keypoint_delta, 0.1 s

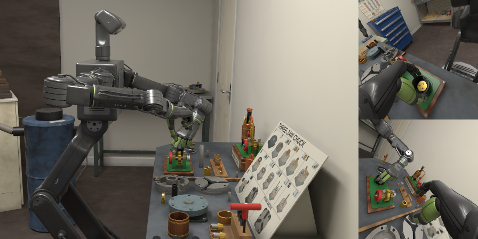R 20 344 1393, 26 91 31, 59 -41 70, 59, tips 15 10 125, 24 84 126, 7 84 125, -10 40 66, -21 39 60. L 9 488 1651, -21 97 15, 50 -2 87, 52, tips 15 -12 124, 24 -78 125, 6 -79 125, -10 -43 56, -22 -42 51. Base. Camera 546, 1 21 98, 100 -3 0

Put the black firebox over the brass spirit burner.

R500500500503498503497502497t500500500i500501500m500501500r500500499l500500500 L500500499498500496502500504t500502500i500499500m500499500r500500500l501501501 B500500500
